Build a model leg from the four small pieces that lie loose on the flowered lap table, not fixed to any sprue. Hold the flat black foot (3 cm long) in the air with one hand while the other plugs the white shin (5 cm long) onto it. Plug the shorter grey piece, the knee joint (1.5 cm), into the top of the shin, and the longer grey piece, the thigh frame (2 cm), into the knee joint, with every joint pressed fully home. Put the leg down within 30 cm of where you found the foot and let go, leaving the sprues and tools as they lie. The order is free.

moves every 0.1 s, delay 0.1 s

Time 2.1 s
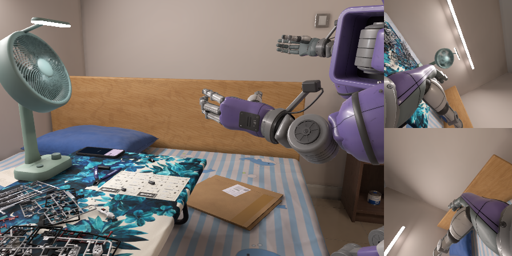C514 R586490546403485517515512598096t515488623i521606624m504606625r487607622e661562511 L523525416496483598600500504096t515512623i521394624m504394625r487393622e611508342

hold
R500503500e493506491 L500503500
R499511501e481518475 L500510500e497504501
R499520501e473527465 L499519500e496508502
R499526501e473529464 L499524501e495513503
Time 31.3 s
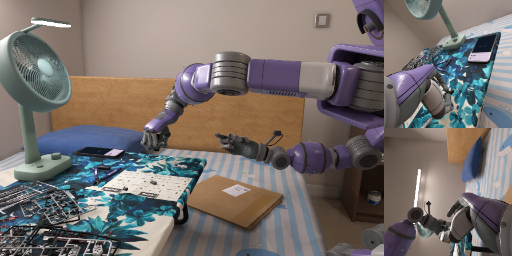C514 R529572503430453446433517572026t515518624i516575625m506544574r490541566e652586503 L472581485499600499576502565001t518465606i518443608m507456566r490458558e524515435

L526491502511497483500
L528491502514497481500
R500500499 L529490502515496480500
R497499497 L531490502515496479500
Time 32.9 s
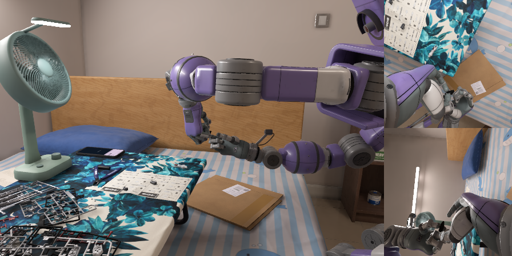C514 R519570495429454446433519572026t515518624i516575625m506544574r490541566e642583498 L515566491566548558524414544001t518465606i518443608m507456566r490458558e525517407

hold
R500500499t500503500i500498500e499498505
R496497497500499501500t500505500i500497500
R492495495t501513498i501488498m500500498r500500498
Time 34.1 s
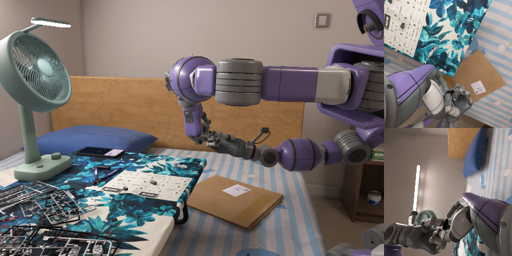C514 R515567492431453445431519570022t515521625i515573625m506544575r490540566e638580499 L515566491566547559523413544001t518465606i518443608m507456566r490458558e525517407

Rt500504500i499498500
R500500500501500501500t500506500i499496500e498496505
R500500500502500502500t500506500i500496500e497495507 Le500504499
R500500500502500502500t500505500i500496500
Rt500501500i501500500
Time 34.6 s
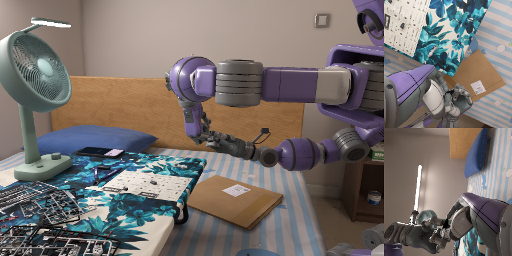C514 R516567492432453444431516571017t515525625i515570625m506544574r490540566e637578500 L515566491566547559523413544001t518465606i518443608m507456566r490458558e525518407

Rt500505499i500496499m500500498r500500499
Rt500504499m500500497r500500497
Rt500505499i500495499
Rm500500497r500500497
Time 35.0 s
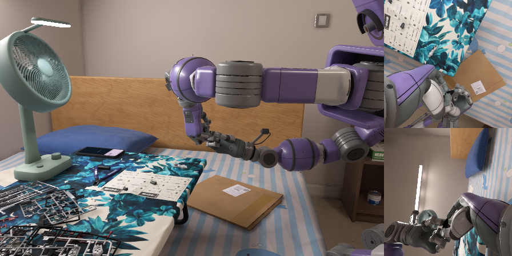C514 R516567492432453444431516571015t515526625i515570625m506544572r490540564e637578500 L515566491566547559523413544001t517465606i518443608m507456566r490458558e525518407

Rm500500497r500501497 Lt501498500
Rm500500497 Lt500499500i500501500
Lt500501500i500499500
Lt500502500i500498500
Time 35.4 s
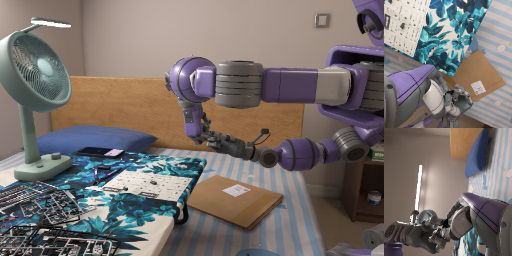C514 R516567492432453444431516571015t515526625i515569625m506544569r490541561e637578500 L515566491566547559523413544001t518465606i518443608m507456566r490458558e525518407

Lt500503500i500497500
Lt500506500i499494500m500500502r500501502
Lt500504500i499494500m500501505r500501505
Lm500500506r500501505
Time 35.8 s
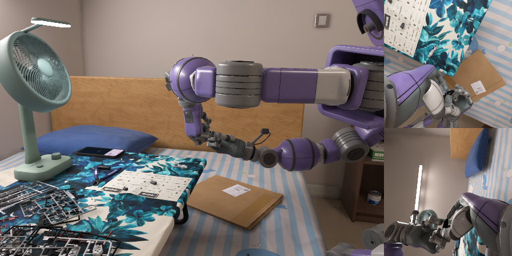C514 R515567492432453444431516571015t515526625i515569625m506544569r490541561e637578500 L515566491566547559523413544007t518469606i518439608m507456567r490459559e525518407

Lm500500505r500501505
Lm500500504
Lr500500502
hold
Lr500500501
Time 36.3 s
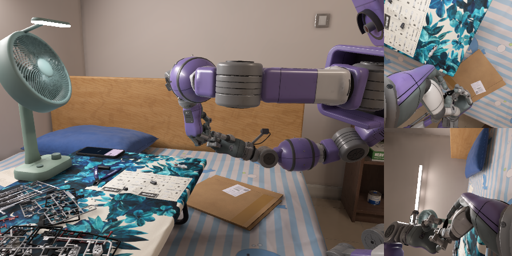C514 R515567492432453444431516571015t515526625i515569625m506544569r490541561e637578500 L515566491566547559523413544010t518471606i518435608m507456574r490460566e525518407

Rt501506498i501494499 L499499499
Rt501510497i501491498m500500498r500501498 L494496495
Ri501490498m500500497r500501497 L489493490501501501500
Rt501510498 L484491487503506503500
R500500500501500500500m500500497r500501497 L483492486506513505500
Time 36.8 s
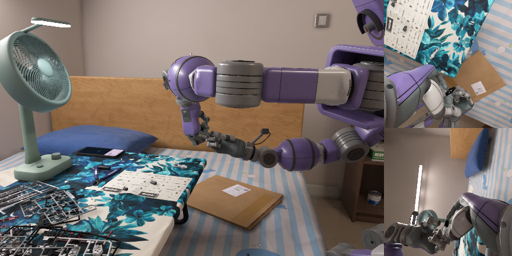C514 R515567492432453444431516571005t516533623i516563624m506544567r490542559e637578500 L513565489566547558524413543010t518471606i518435608m507456574r490460566e525518406

R499499500507502501500t499494502i499505502m500500509r500498508 L484496489509521509500
R499499500513503503500t499497502i499502502m500500509e496495505 L487500491512527512500
R499498500516504504500t499499502 L490502493512526511500
R500500501511502503500i500497501 L494502496507515506500
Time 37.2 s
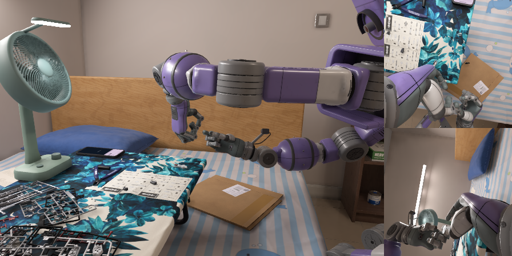C514 R515567492432457441432507573006t515532623i515564625m507543572r490540564e636577501 L506563483575550545544413523010t518471606i518435608m507456574r490460566e525518405

R500499500t500504500i501496500
Rt500505500i501495500
Ri501494500
R500500500t500504500i500495500 L500500500
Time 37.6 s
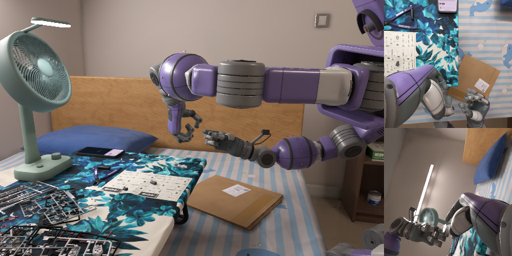C514 R515567492432461438434498575001t515536624i516560626m506544574r490540566e636576502 L505564482577551537551415511010t518471606i518435608m507456574r490460566e525518405

Rt500504500i500495500
R505502504t500492500i499506500
R512506511t500486500i499513500
R522507518t500480500i499519500e521504522
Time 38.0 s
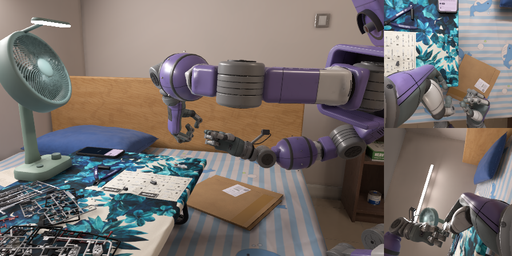C514 R515567492432461438434498575000t515540624i516555626m506544574r490540566e636577503 L505564482577551538551415511010t518471606i518435608m507456574r490460566e525518405

R530503523t500485500i500515500e530503532
R538498528i500509500e539504534
R545494531t500496500
R550491534
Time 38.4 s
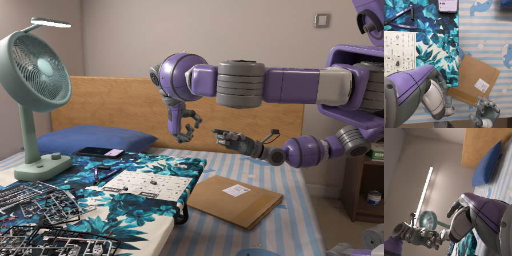C514 R528568502431461439434498575024t515520624i515574626m506544574r490540566e648579514 L505564482577551538551415511010t518471606i518435608m507456574r490460566e525518405

R554490537
R556490538
R555490538
R553490537
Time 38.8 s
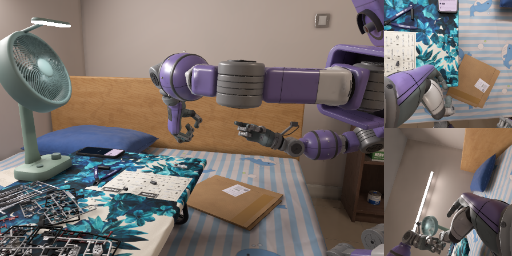C514 R550565517431461439434499575026t515518625i515575626m506544574r490540566e671578526 L505564482577551538551415511010t518471606i518435608m507456574r490460566e525518405

R549491535
R543492530
R537493526
R530494521
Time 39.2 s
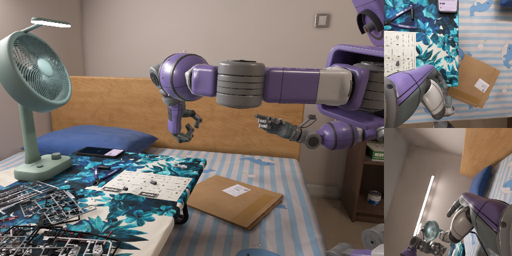C514 R571561532431461439434499575026t515518625i515575626m506544574r490540566e691569536 L505564482577551538551415511010t518471606i518435608m507456574r490460566e525518405

R524496516
R516498510
R507498505
hold
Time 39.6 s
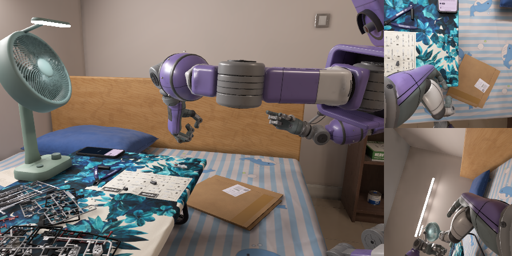C514 R582559539432461439434498575026t515518625i515575626m506544574r490540566e700563538 L505564482577551538551415511010t518471606i518435608m507456574r490460566e525518405

R499500500
hold
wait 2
L499500499500501501500
L497500499501501502500
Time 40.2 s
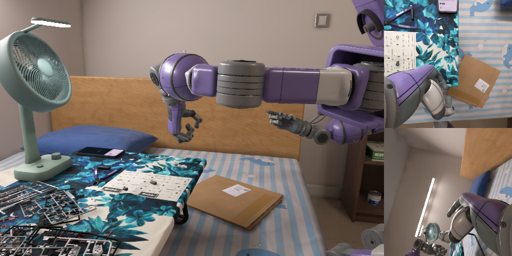C514 R582559540432461438434498575026t515518625i515575626m506544574r490540566e700562538 L505564482577551538551415511010t518471606i518435608m507456574r490460566e525518405

L495499498502501504500
L492499496502502507500
L490499494503503510500e502495490
L488500494504504512500e502495489
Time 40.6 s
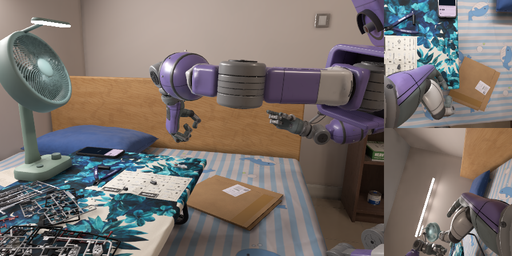C514 R582559540432461438434498575026t515518625i515575626m506544574r490540566e700562538 L503563481575555537556418508010t518471606i518435608m507456574r490460566e526518404

L487500493504505514500e503497487
L485500491505506516500e504500485
Re500499501 L484499492506508517500e505499484
L484501492506509518500e506502484
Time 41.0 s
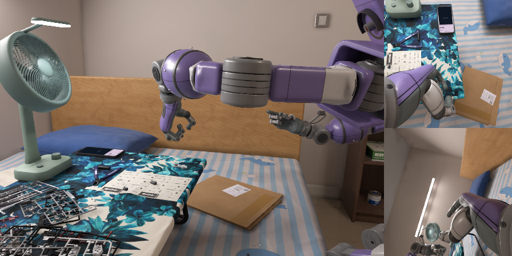C514 R582559540432461438434498575026t515518625i515575626m506544574r490540566e700562538 L497564478565567536572431499010t518471606i518435608m507456574r490460566e527516398

L485501494506510519500e507506483
L488502495506511520500e507508483
L490503499507513521500
L493503504508515522500
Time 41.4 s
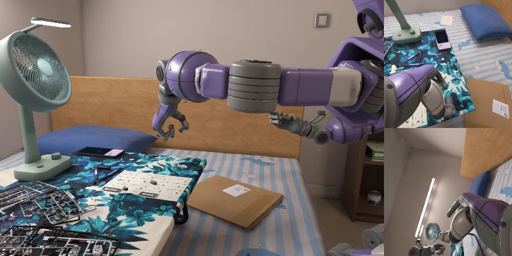C514 R582559540432461438434498575026t515518625i515575626m506544574r490540566e700562538 L490565475550580533587454482010t518471606i518435608m507456574r490460566e530518391

L497503509508516521500e507512487
L501502514509517522500e506512490
Re501502500 L506500521509517522500e505526494
L512497527510518522500e504530498
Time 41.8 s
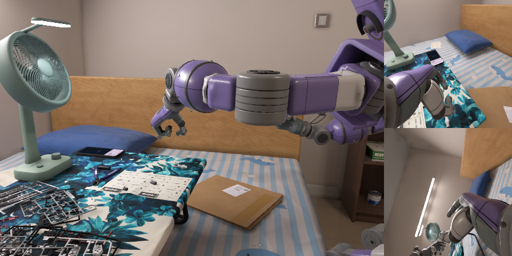C514 R582559539432461438434498575026t515518625i515575626m506544574r490540566e700563539 L487567478530589534589486457010t518471606i518435608m507456574r490460566e533523386

L520494539513523525500e503535502
L529492552515528530500e501537508
L536487557516528530500e500537512
L537482552515524527500e499530515
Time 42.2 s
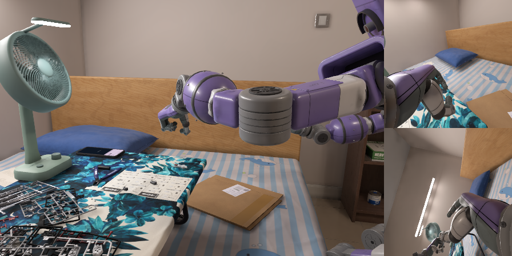C514 R582559539432461438434498575026t515518625i515575626m506544574r490540566e700562538 L492565489513591540576517437010t518471606i518435608m507456574r490460566e534532385

L535480542513519522500e499522513
L534478536512517520500
L535477533512516518500
L534477529512514516500e498512513
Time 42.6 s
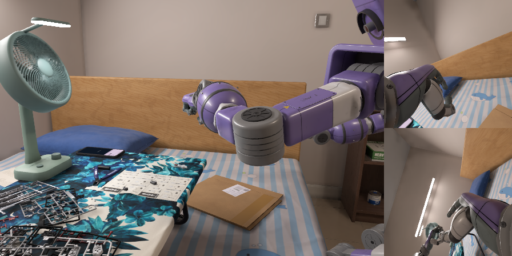C514 R582559540432461438434498575026t515518625i515575626m506544574r490540566e700562538 L506556509496583556541552425010t518471606i518435608m507456574r490460566e533542392

L532479524511512515500e497507513
L530481520510511513500e497505511
L525484515508509510500e498504510
L519487510506507507500
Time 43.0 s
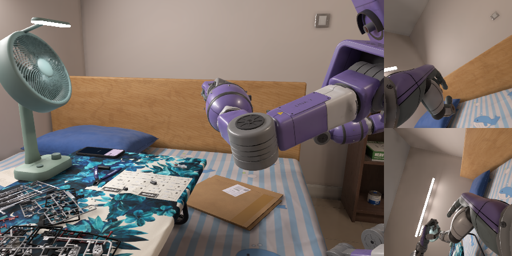C514 R582559539432461438434498575026t515518625i515575626m506544574r490540566e700562538 L520546521490571569513570430010t518471606i518435608m507456574r490460566e532546398

L514491507504505505500
L507496504
L502499501501501501500
hold
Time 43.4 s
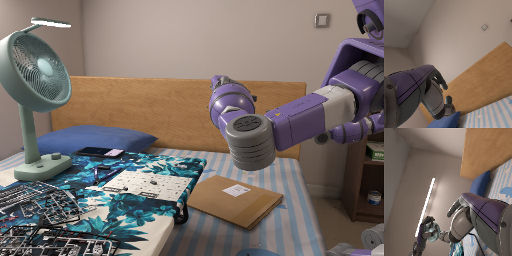C514 R582559540432461438434498575026t515518625i515575626m506544574r490540566e700562538 L526542524490566574502575433010t518471606i518435608m507456574r490460566e531547400

hold
hold
L500506501501495499500t500502500i500498500
L501512502501489498500
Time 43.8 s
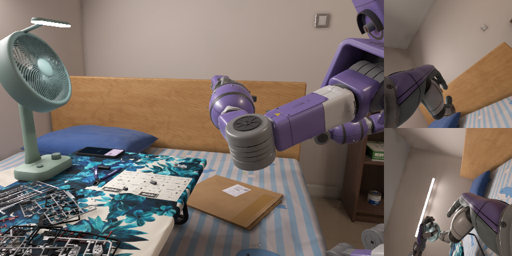C514 R582559540432461438434498575026t515518625i515575626m506544574r490540566e700562538 L526542524489566575502575434010t518471606i518435608m507456574r490460566e531547400

L500517502502485496500
L500520502503482496500
L500524503503478495500
L500526504503476495500
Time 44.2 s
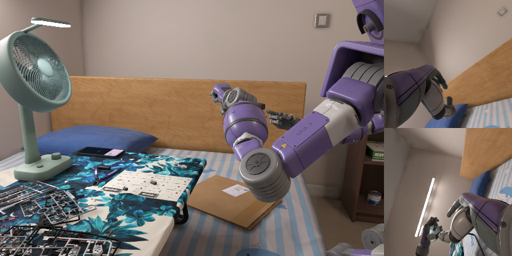C514 R582559539432461438434498575026t515518625i515575626m506544574r490540566e700562538 L526550525476564573521577439013t518472606i518433608m507456574r490460566e542568407

L501530504503473494500
L501532504503471494500
L501534505504469494500e577535543
L501534506504469493500e564520538
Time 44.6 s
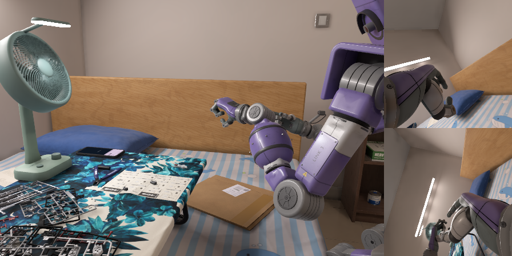C514 R582559540432461438434498575026t515518625i515575626m506544574r490540566e700562538 L525562526455564562549576457013t518472606i518433608m507456574r490460566e568591423

L502534506503470493500e545509533
L501534507503470493500e526501530
L499534505503470493500e510496529
L497534501503471492500e498493528
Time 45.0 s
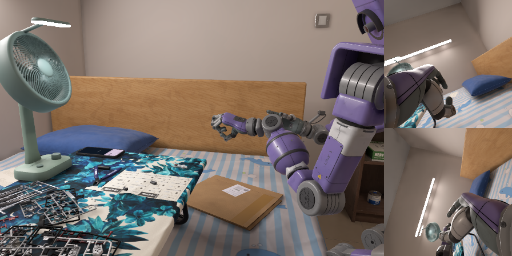C514 R582559540432461438434498575026t515518625i515575626m506544574r490540566e700562538 L524577527439567542570571488013t518472606i518433608m507456574r490460566e588596437

L493539494502472488500e490492525
L488542487501474484500e484491520
L484545481500475481500e480490515
L482546477500476479500e479490512
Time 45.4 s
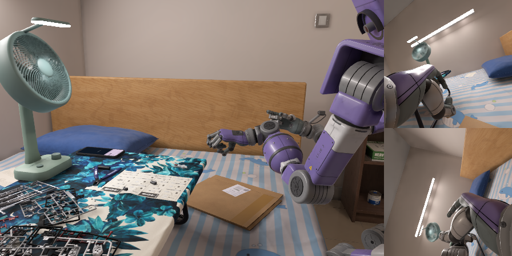C514 R582559539432461438434498575026t515518625i515575626m506544574r490540566e700562538 L521595523440578519580556520013t518472606i518433608m507456574r490460566e585593447

L480546475500477479500e487492512
L480545476501478479500e495493514
L483543478501479480500
L484540479501481481500
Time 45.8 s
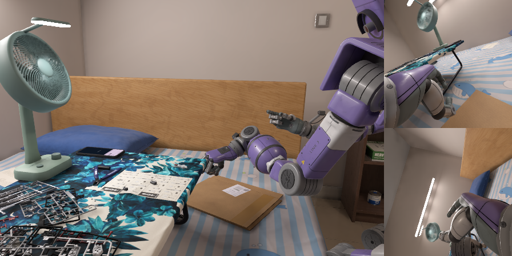C514 R582559540432461438434498575026t515518625i515575626m506544574r490540566e700562538 L513615512463593503582530549013t518472606i518433608m507456574r490460566e579590452

L486535481500484484500
L487530483500486486500
L489525486500488489500
L490522488501490491500
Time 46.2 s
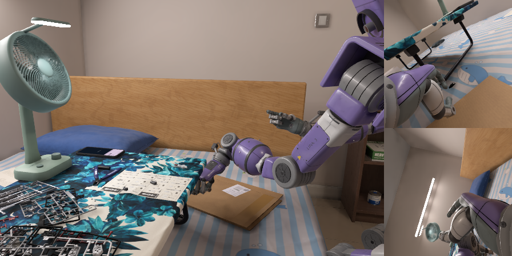C514 R582559540432461438434498575026t515518625i515575626m506544574r490540566e700562538 L508630504486599498573512568013t518472606i518433608m507456574r490460566e576586458

L492517491501492493500
L495511494500494495500
L497505497500497497500
L499502499
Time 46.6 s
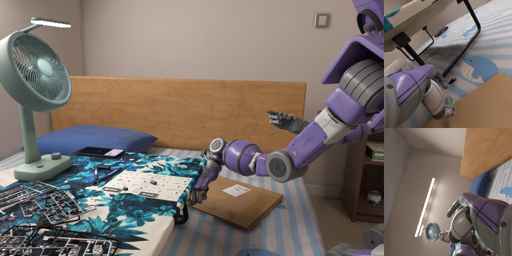C514 R582559540432461438434498575026t515518625i515575626m506544574r490540566e700562538 L506637500495600497565505575013t518472606i518433608m507456574r490460566e572582461

hold
hold
L495502497501498501500t499502500i499498500
L488504494501496501500
L483506491502494502500
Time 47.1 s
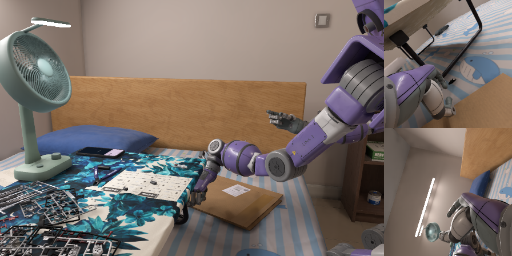C514 R582559540432461438434498575026t515518625i515575626m506544574r490540566e700562538 L504638499495600498564504577014t517473606i517432608m507456574r490460566e571582461

L481507490503493502500t500501500
L482507489502493502500
L484506491502495502500
L488506492501497502500
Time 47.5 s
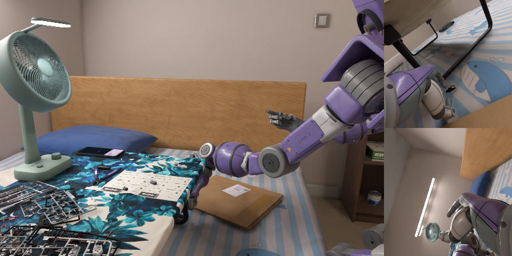C514 R582559540432461438434498575026t515518625i515575626m506544574r490540566e700562538 L497640495493600501556504583016t517474606i517431608m507456574r490460566e566579462

L493505494
L497503496
hold
hold
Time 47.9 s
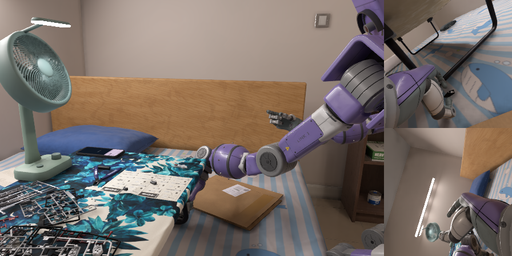C514 R582559540432461438434498575026t515518625i515575626m506544574r490540566e700562538 L494642493491600501555504584016t517474606i517431608m507456574r490460566e564578461

hold
L500504499
L499508498
L499508498
L500507499
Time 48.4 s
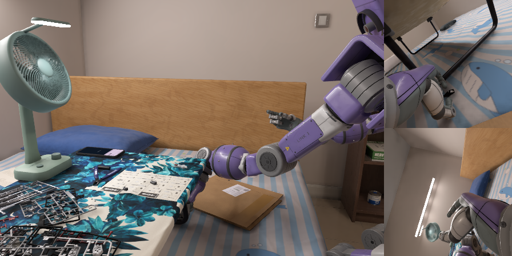C514 R582559540432461438434498575026t515518625i515575626m506544574r490540566e700562538 L494643493491600501555504584016t517474606i517431608m507456574r490460566e563577461

L500506500
L500506500
L500506499
L500507499t501501502
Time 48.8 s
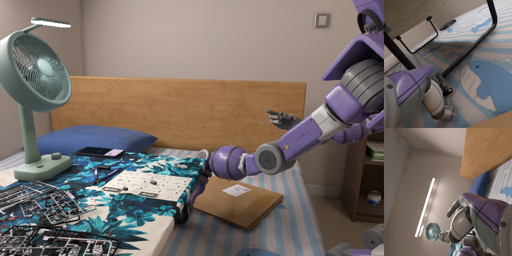C514 R582559539432461438434498575026t515518625i515575626m506544574r490540566e700562538 L494645493491600501555504584015t516474605i517432608m507456574r490460566e563577462

hold
Lt502502503
hold
Li500500501
Lt502500503i500502501
L501506498t502497502i500505501
L501505498
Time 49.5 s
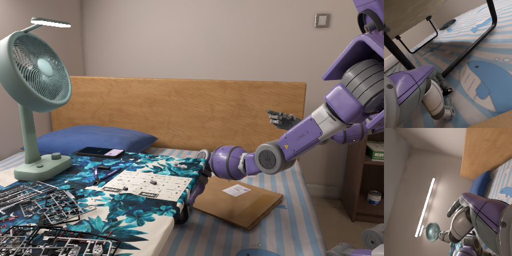C514 R582559539432461438434498575026t515518625i515575626m506544574r490540566e700562538 L493645493491600502555503584015t515474605i517432608m507456574r490460566e563576462

Lt502496501i501505500
Li501505500
Li501505500
Lt501501501i500505500
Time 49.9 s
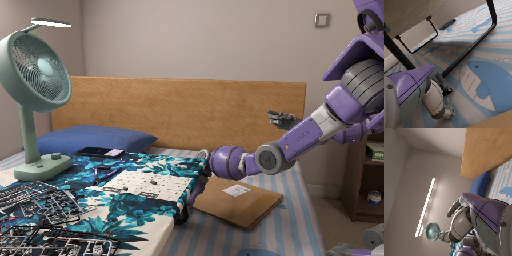C514 R582559539432461438434498575026t515518625i515575626m506544574r490540566e700562538 L494645493491600502555503584012t516473606i518436608m507456574r490460566e563577462

Li500505500
Lt501502501i500505500
Li500505500
Li500505500
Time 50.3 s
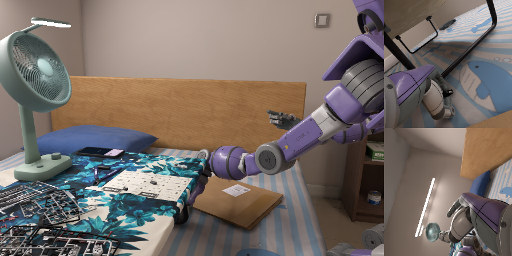C514 R582559539432461438434498575026t515518625i515575626m506544574r490540566e700562538 L493645493491600502555503584009t516473605i518442608m507456574r490460566e563577462

Li500505500
Lt501500501i500501500
Lt502497500i501502498m500500498r500500498
Lt502496500m500500497r500500497
